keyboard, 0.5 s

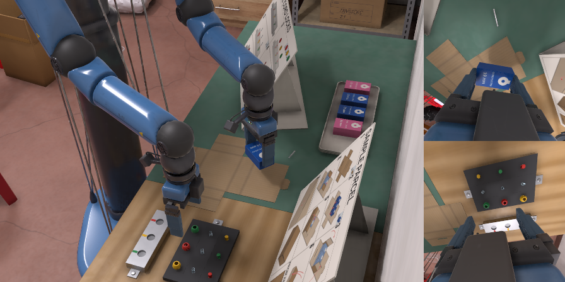R -116 918 832, 0 100 0, -36 0 -93, 94. L 64 933 1051, 1 100 1, 45 1 -89, 74. Base. Camera 1012, -4 65 76, 100 6 0

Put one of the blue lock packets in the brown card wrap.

L> a105 f8 s20 q35 x6
